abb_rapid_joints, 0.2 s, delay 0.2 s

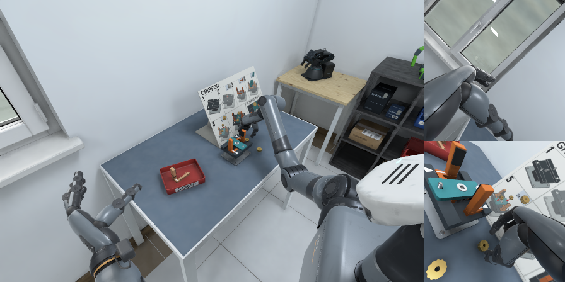R joints 24 37 48 77 37 -96 -49, 486 -654 845, 3 -4 -100, 98 20 2, 20, tips 17 21 123, 26 71 125, 6 44 74, -13 41 66. L joints 29 25 7 125 -135 56 -97, 556 68 1204, 39 -92 -1, -91 -39 -14, 96, tips 17 13 122, 29 -106 123, 6 -107 125, -18 -107 121. Torso joints 556. Camera 223 234 1582, 35 -67 -65, -89 -46 0
T_ROB_R: MoveAbsJ [24.4,37.5,48.0,77.0,37.3,-96.4,-49.4], vmax, fine, tool0;
T_ROB_R: g_MoveTo 20.1;
T_ROB_R: Set_thumb [16.9,20.8,123.3];
T_ROB_R: Set_index [25.7,70.8,124.5];
T_ROB_R: Set_middle [5.6,43.9,74.3];
T_ROB_R: Set_ring [-13.2,40.5,65.7];
T_ROB_L: MoveAbsJ [29.0,25.4,7.3,124.8,-134.8,55.7,-97.2], vmax, fine, tool0;
T_ROB_L: g_MoveTo 96.0;
T_ROB_L: Set_thumb [16.8,12.6,122.0];
T_ROB_L: Set_index [29.1,-106.0,123.5];
T_ROB_L: Set_middle [5.6,-106.9,124.6];
T_ROB_L: Set_ring [-18.0,-107.0,121.0];
Set_torso [555.9];

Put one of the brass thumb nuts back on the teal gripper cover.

T_ROB_R: MoveAbsJ [24.3,37.4,47.8,76.6,37.4,-95.9,-49.9], vmax, fine, tool0;
T_ROB_R: g_MoveTo 21.8;
T_ROB_R: Set_thumb [17.0,20.1,123.2];
T_ROB_R: Set_index [25.7,72.4,124.4];
T_ROB_R: Set_middle [5.6,44.1,74.2];
T_ROB_R: Set_ring [-13.2,40.4,66.4];
